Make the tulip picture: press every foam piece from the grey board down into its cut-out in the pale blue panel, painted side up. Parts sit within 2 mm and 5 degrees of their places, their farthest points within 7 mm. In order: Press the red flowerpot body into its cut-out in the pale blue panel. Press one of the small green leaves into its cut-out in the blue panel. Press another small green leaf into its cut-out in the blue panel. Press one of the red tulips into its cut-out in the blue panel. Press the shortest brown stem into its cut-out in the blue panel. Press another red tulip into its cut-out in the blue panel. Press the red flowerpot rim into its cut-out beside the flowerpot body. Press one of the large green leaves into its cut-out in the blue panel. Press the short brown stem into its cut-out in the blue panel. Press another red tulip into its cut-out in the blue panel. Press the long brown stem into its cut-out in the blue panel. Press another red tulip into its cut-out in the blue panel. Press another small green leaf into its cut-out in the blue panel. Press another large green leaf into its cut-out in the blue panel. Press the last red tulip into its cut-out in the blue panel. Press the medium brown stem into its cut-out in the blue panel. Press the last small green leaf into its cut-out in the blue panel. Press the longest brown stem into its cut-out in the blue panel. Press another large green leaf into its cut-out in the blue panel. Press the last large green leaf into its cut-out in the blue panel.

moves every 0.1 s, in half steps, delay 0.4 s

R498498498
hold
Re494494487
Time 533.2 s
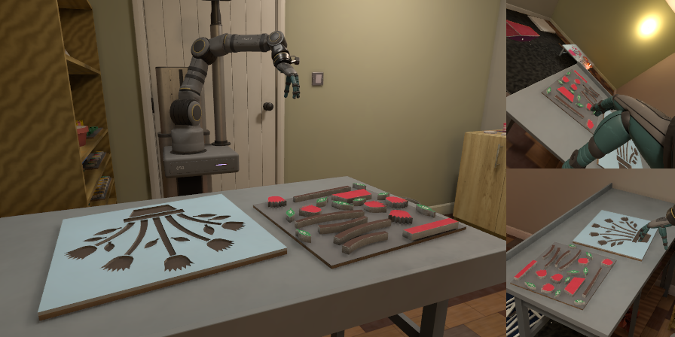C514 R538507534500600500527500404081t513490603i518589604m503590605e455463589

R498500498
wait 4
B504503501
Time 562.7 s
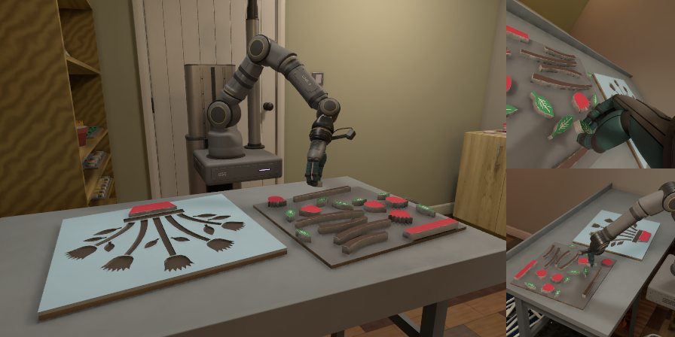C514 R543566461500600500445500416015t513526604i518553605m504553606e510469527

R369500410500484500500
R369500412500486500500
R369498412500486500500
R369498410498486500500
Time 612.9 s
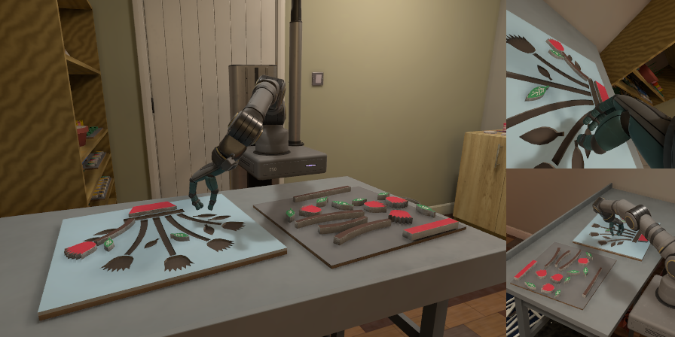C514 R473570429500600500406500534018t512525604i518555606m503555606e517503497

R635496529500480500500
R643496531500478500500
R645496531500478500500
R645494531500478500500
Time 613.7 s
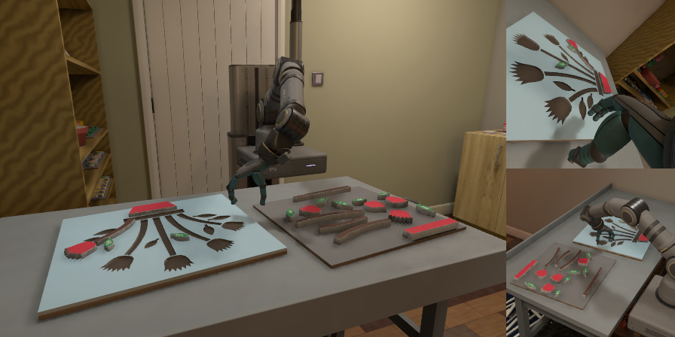C514 R505569436499600500402499517060t512503604i518576605m503576605e535488506

R645496531500478500500
R645496531500478500500
R645496531500476500500
R645496531500476500500
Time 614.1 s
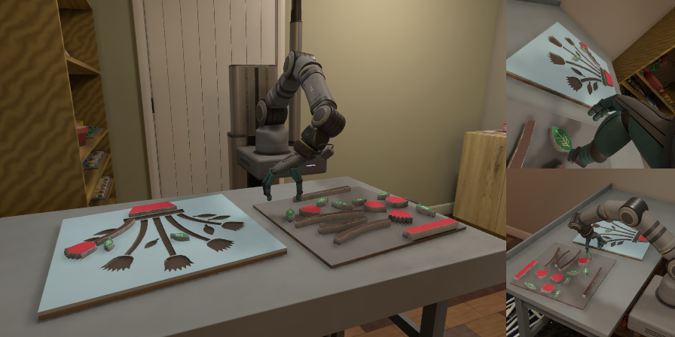C514 R528568441500600500400500506060t512503604i518576605m503576605e544485511

R647496529500476498500
R647496531500478498500
R647498531500478498500
R645502531500478500500
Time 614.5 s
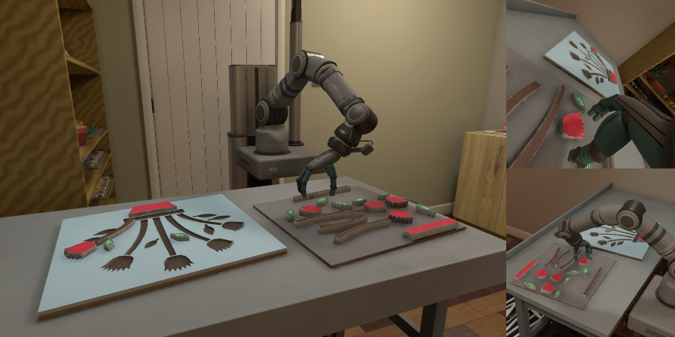C514 R551568445499600500400499493060t512503604i518576605m503576605e551485515

R643508531500478500500
R635518529500478500500
R623526527500480498500
R598530520500484498500
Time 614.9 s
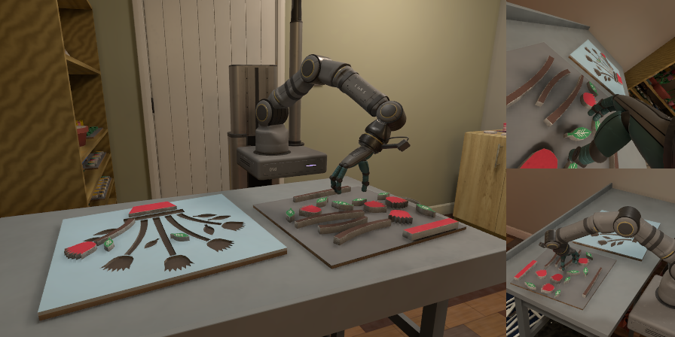C514 R574567450500600500402500481060t512503604i518576605m503576605e559490517

R571528514500488498500
R539520508
R518510504
hold
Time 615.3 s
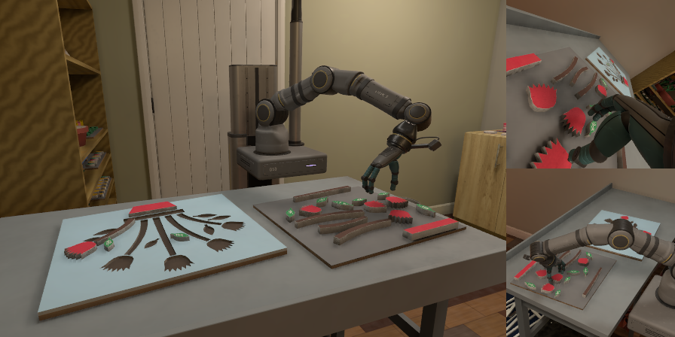C514 R595570454500600500405500470060t512503604i518576605m503576605e568500518

R500500500
hold
hold
hold
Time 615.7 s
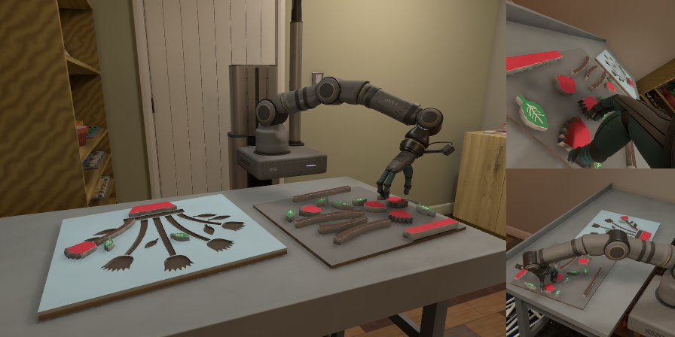C514 R602573456500600500406500466060t512503604i518576605m503576605e570505519

hold
hold
R496498497
hold
hold
R498498500
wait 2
R498506500t500506500i500494500m500495500
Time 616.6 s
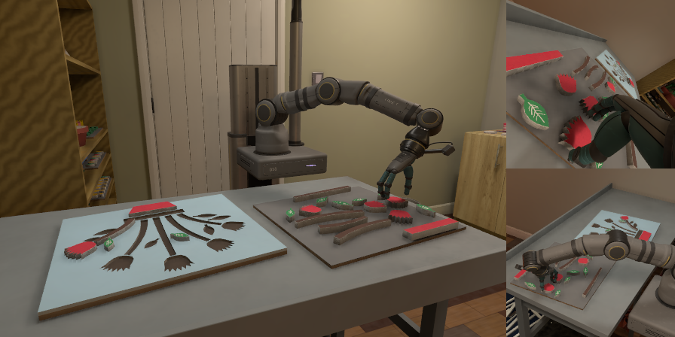C514 R602573456500600500406500466060t512503604i518576605m503576605e570505519

R498514500
R498522500t500506500i500494500m500495500
R498524500t500505500i500494500m500495500
R498520500t500504500m500495500
R498516500t500501500i500499500m500499500
Rt500502500i500499500
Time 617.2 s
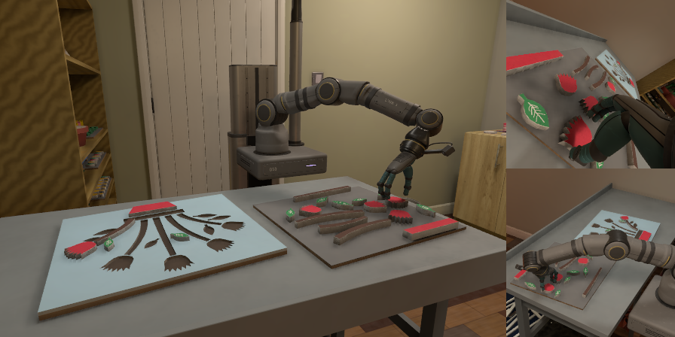C514 R602574456500600500406500466051t512508604i518571605m503572605e570505518

Rt500503500i500498500m500501500
hold
Rm500499500
hold
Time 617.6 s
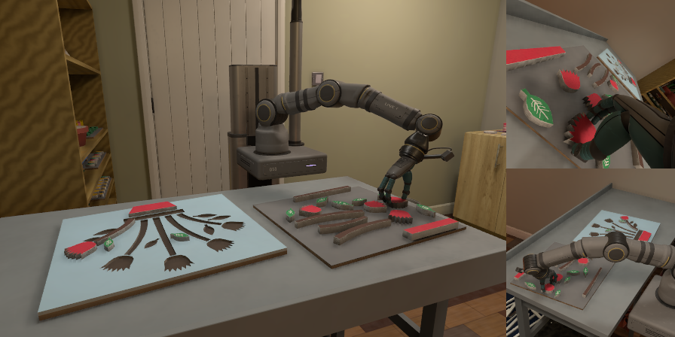C514 R602577456500600500406500466045t512510604i518568605m503568605e571507518

hold
R498484500
R494466499t501503500
R474442489500496500500
R446428475500492500500i500498500
R411438458500488502500i500497500m500499500
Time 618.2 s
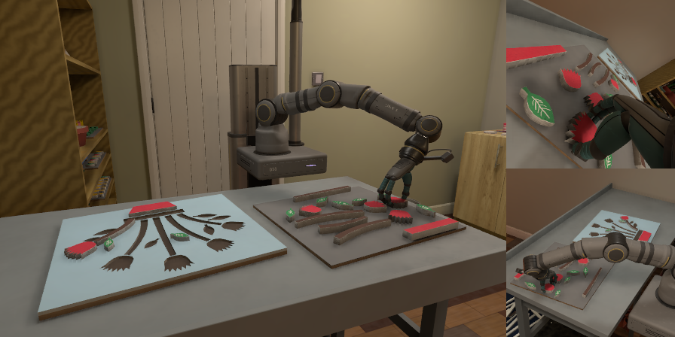C514 R602578456500600500406500466043t512512604i518567605m503568605e571507518

R385456444500484500500t500502500e438416492
R367478439502482500500e433428487
R358488433502482500500e432440484
R356496433500482500500e436452485
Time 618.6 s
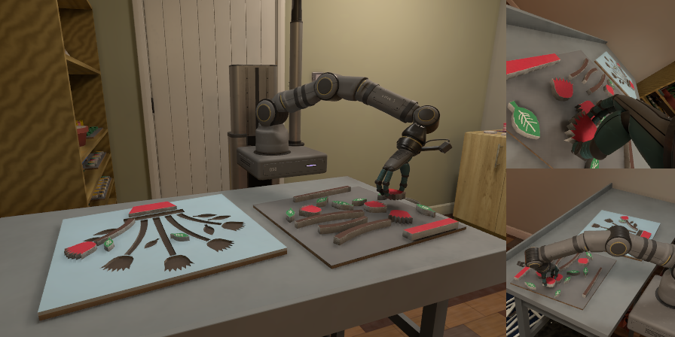C514 R596568453500600500407500463042t513512605i518567605m503568605e567497519

R354498432500482500500
R354498432500482500500
R356498433500482500500
R356498433500482500500
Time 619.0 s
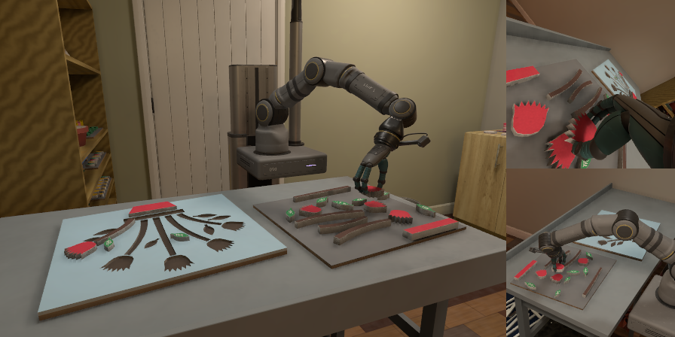C514 R575566443500600500411500454042t513512605i518566605m503567605e557487516

R356500433500482502500
R356498433498482502500
R356498433498482500500
R356498433498482500500
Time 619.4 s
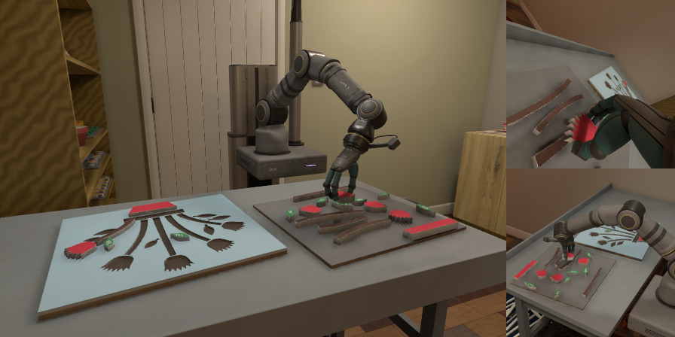C514 R553566432500600501416501446042t513512605i518566605m503567605e547483514

R354500432500480500500
R356500433500480500500
R356500433500482500500
R356500433498482500500
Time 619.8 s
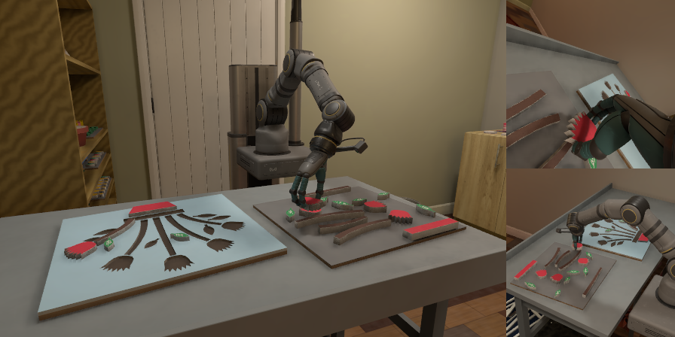C514 R531565422500600500422500438042t513512605i518566605m503567605e538484509

R356504433498482500500
R364516436498482502500
R377528441498484502500
R407538457498488500500
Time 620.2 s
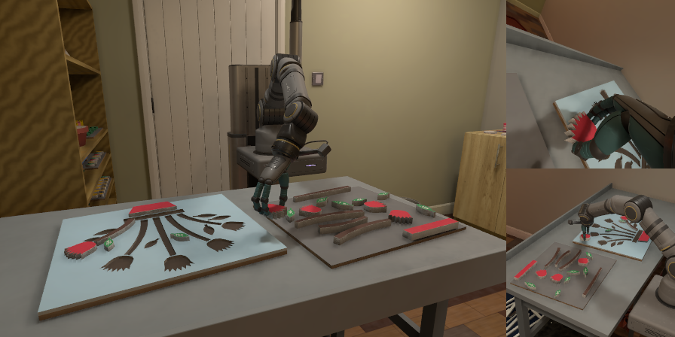C514 R508566411500600501428501430042t513512605i518566605m503567605e526489503

R436540471500492500500
R466532485
hold
hold
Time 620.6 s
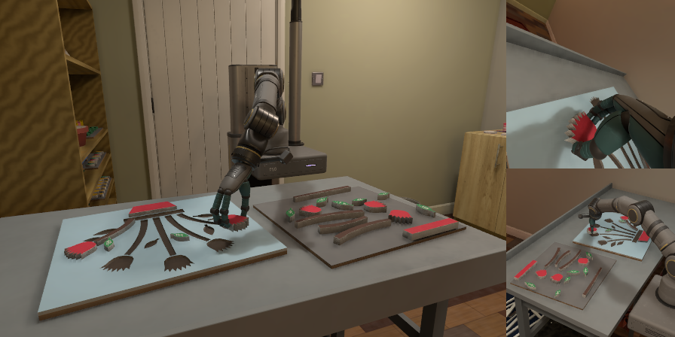C514 R489569401500600501435500424042t513512605i518566605m503567605e514501498

hold
hold
hold
hold
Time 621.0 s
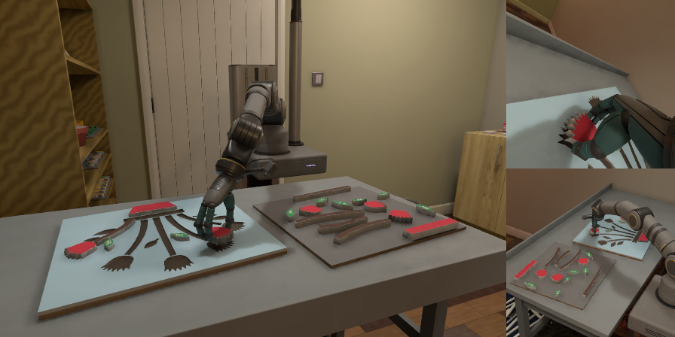C514 R485573400500600501436500423042t513512605i518566605m503567605e511507497

hold
hold
R502498500
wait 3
R500504500
R500508498
R500514498
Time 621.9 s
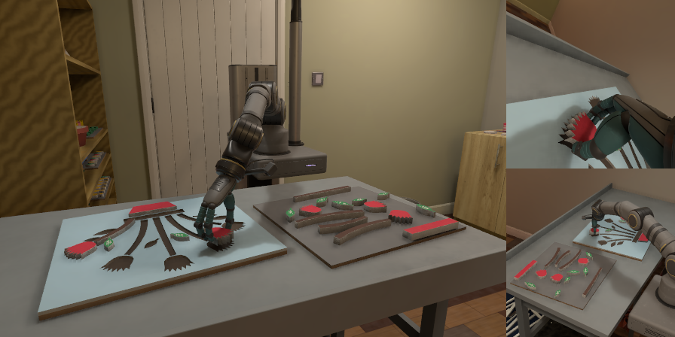C514 R485573400500600501436500423042t513512605i518566605m503567605e511507497

R500514498
R500516500
R500514500
hold
hold
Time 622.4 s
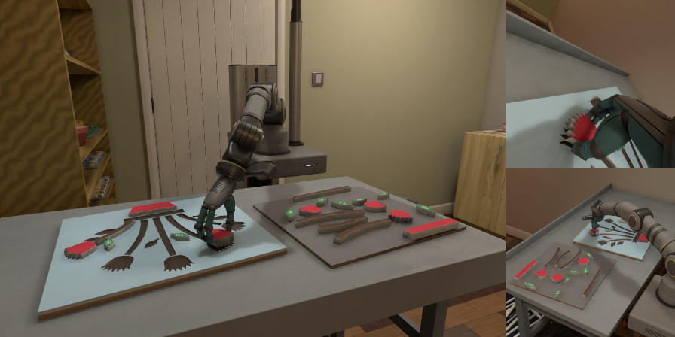C514 R485575399500600501436500423042t513512605i518566605m503567605e511508496

Rt500503500
hold
hold
Rt500501500i500499500
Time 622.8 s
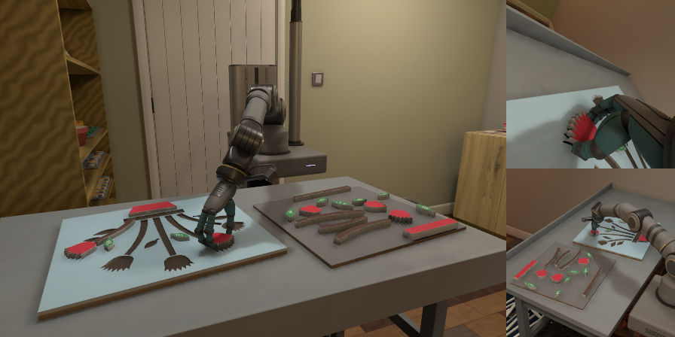C514 R485576399500600501436500423041t512513605i518566605m503567605e511509496

Rt500499500i500499500
Ri500501500m500501500
Rt500498500i500502500m500502500
Rt500497500i500503500m500503500
Rt500497500i500503500m500503500
Ri500503500
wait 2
R500498502
R500494502
R500488500
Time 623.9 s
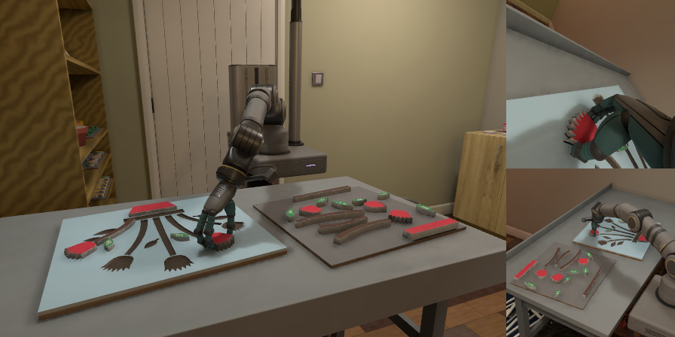C514 R485577399500600501436500423049t512509605i518570605m503570605e511509496

R502482502
R504478503
R507478507
R511482515498498500500
R516488522e503452515
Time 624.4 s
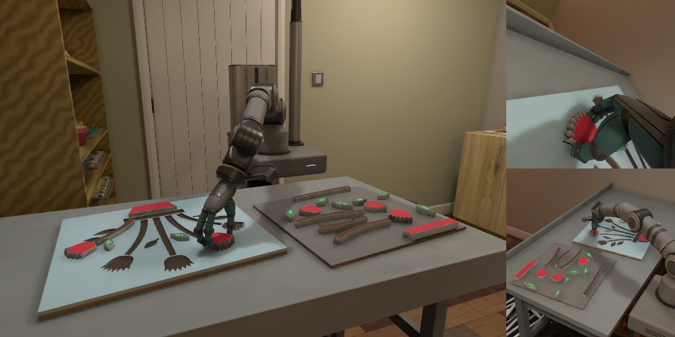C514 R485576399500600501436500423049t512509605i518570605m503570605e512508496

R519494526
R519498526
R518502524
R513506519
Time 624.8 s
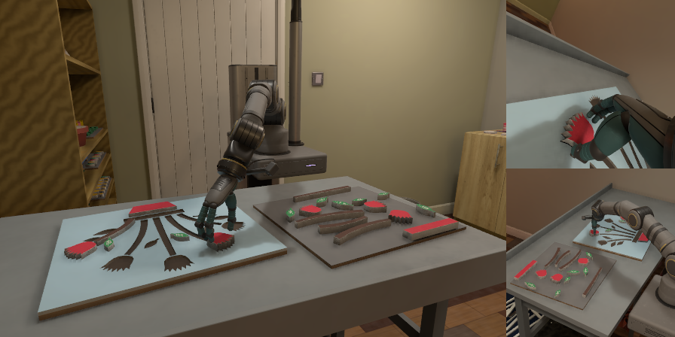C514 R486573401500600500437500423049t512509605i518570605m503570605e512503498

R508512512
R505516505
R502520502
R502522502
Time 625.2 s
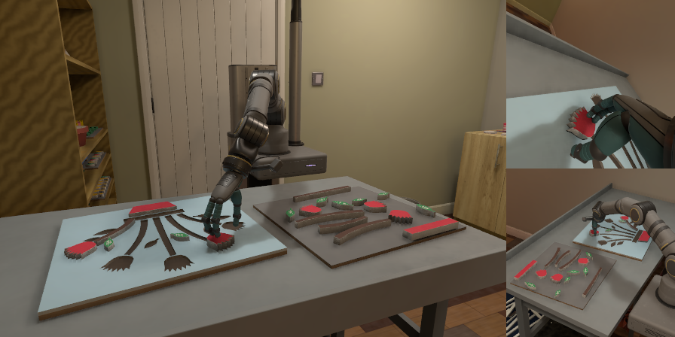C514 R489573405500600499437499422049t512509605i518570605m503570605e514497500

R502524502
R502522502i499500500
hold
R500514500m500500501
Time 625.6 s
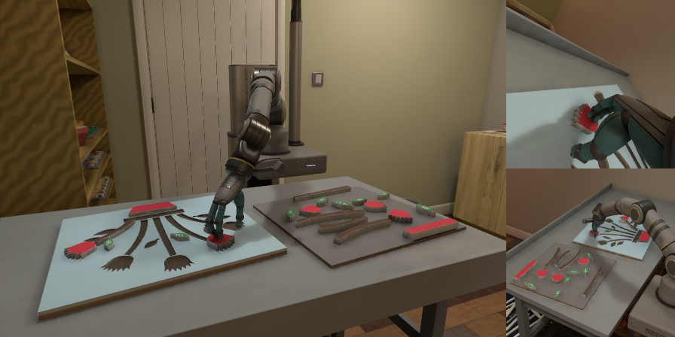C514 R490575406500600499437499422049t512509605i518570605m503571605e514497499

R498502500m501500501
R498488500
R498474500
R500464500m500501501
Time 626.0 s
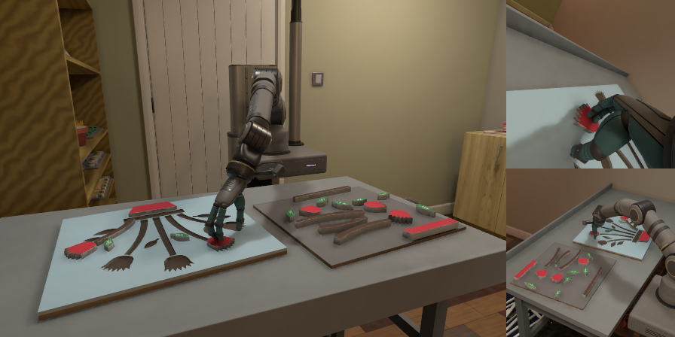C514 R490576406499600498437498422049t512509605i518570605m503570605e515498499

R500460500
R500468500
Rm500499499
hold
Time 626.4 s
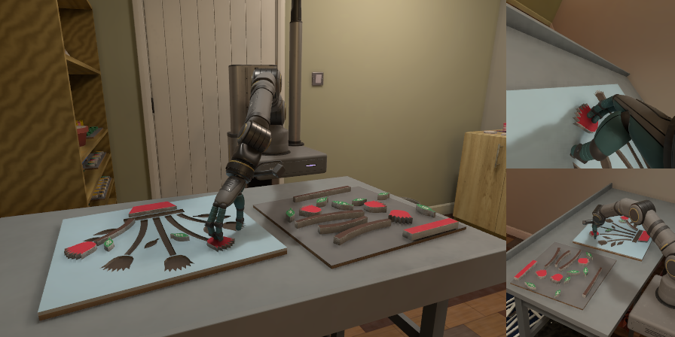C514 R489574406499600499437499422049t512509605i517570605m504571605e514496500

hold
hold
R516498501500496500500t500502500i500497500m500497500
R536498503500490500500t500505500i500495500m500495500
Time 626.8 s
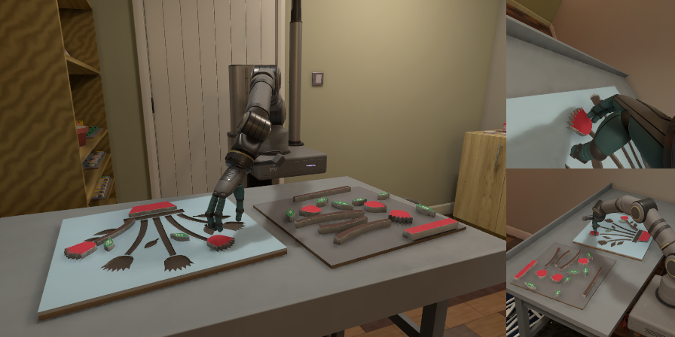C514 R490570406500600500437500422049t512509605i517570605m504571605e514495501

R571498504500482500500
R601498506500474500500t501503500i500498500m500499500
R629496507500466500500t501502500i500498500m500499500
R645496511500460500500t500501500
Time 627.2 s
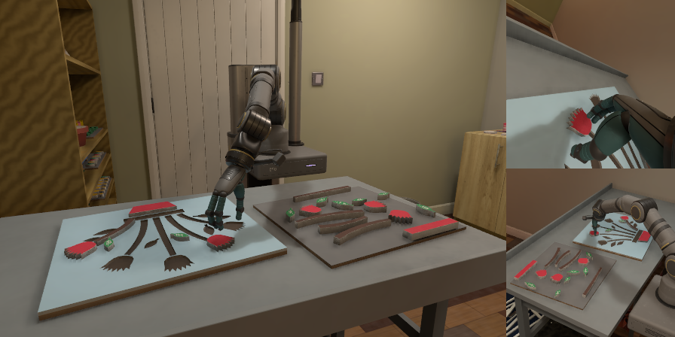C514 R491569406500600500438500421045t512510605i517568605m504568605e515494501

R653494510500458500500t500502500
R657494511500458498500t499500500i501500500
R657494511502458498500t500499500
R657494511500456498500t500499500e529494506
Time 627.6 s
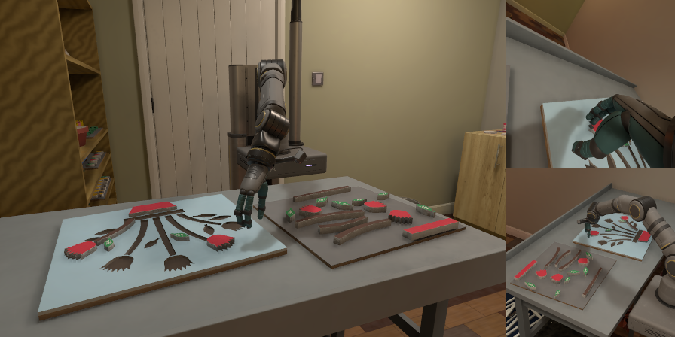C514 R509569407500600500452499412039t513513605i517565605m504566605e520490503

R657496511500456500500e528502502
R657496511500456500500
R655496511500458500500
R657494511500458498500
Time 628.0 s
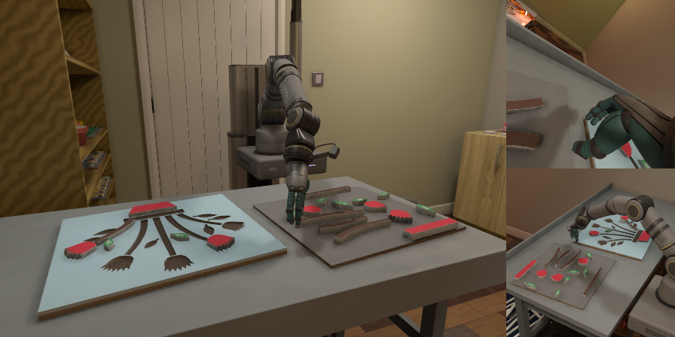C514 R533568408500600500473500404039t512513605i518565605m504565605e527487504

R655494511500458498500
R657496511500456500500
R655498511500456500500
R653504510500458500500
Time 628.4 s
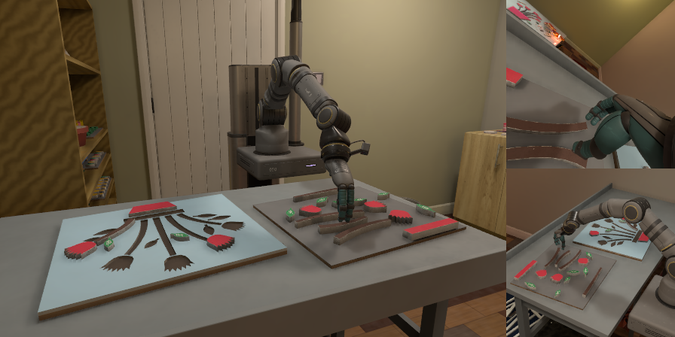C514 R558568410500600500496500400039t512513605i518565605m504565605e532489504

R647514511500460498500
R635526509500462498500
R607530507500468498500
R575530505500476500500
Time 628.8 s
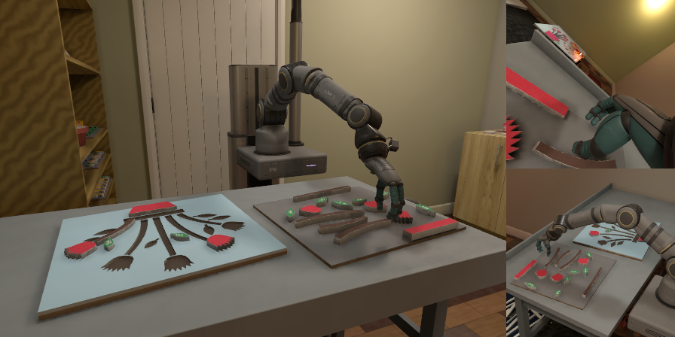C514 R582567411499600500519500402039t512513605i518565605m504565605e539496502

R542520504
hold
R506504501
hold
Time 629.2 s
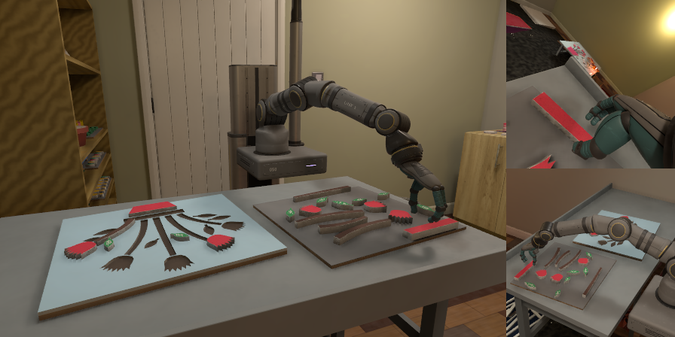C514 R601571413500600501537501407039t512513605i518565605m504565605e546508500

hold
hold
hold
hold
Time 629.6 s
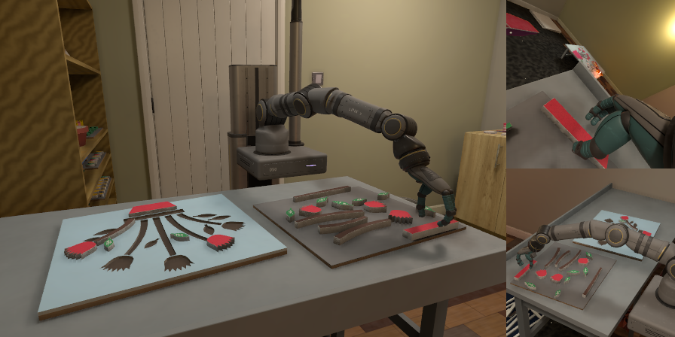C514 R603573413499600500540501408039t512513605i518565605m504565605e548511500

R498506498t500503500i500497500m500498500
R498512498498498498500t500509500i500492500m500492500
R498518498t500504500i500496500m500496500
R498520498t500504499m500499500
R498518500t500502500i500498500m500499500
R498514500t500504500i500495500m500495500
Rm500495500
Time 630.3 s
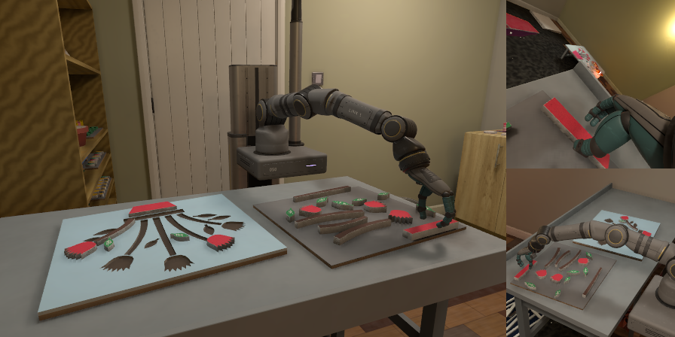C514 R603575413500600500540500408028t513519605i518559605m504560605e548512500

Rt500504500i500496500m500495500
Ri499498500m500501500
Rt500503499
hold
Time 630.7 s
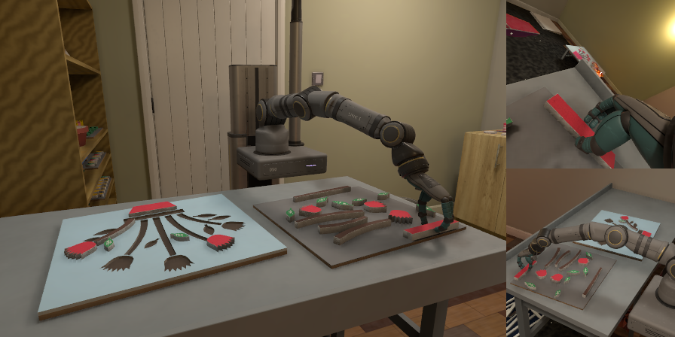C514 R603577413500600500540500408023t513522605i518556605m504557605e548513500

Rt500504499i500496499m500498500
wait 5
R498500500
hold
hold
R498482500
R494464501
R469442504
R439432510
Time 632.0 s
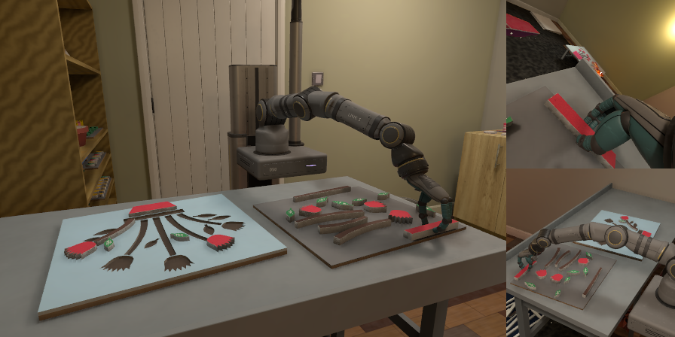C514 R603577413500600500540500408019t513524604i518555605m504556605e548513500

R399440516
R371460523
R354478526e394408520
R345490528
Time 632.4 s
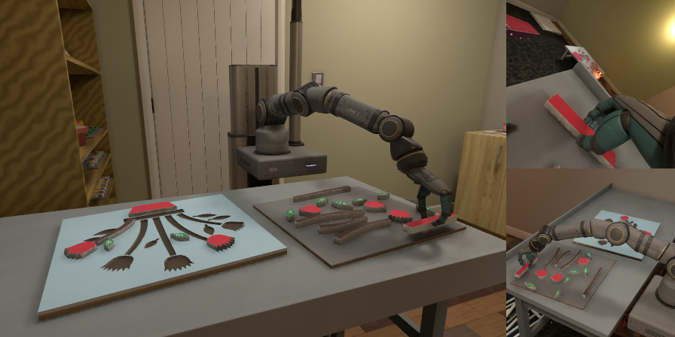C514 R600571413500600500540499408019t513524604i518555605m504556605e544506500

R345496528502498500500
R345500528
R345500528
R343500528
